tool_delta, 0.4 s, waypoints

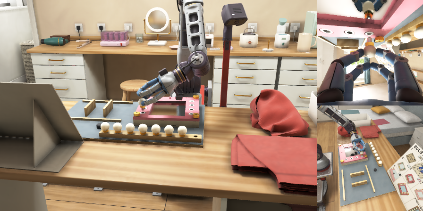R -72 399 1093, -87 48 -10, 11 -1 -99, 23, tips 18 -20 146, 18 19 146, -18 6 141, -18 -5 142. Base. Camera 1314, -1 37 93, 100 2 0

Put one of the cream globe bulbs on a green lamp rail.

R504501503499500499485t500518493i500476490m500490495r500510495 B500500500
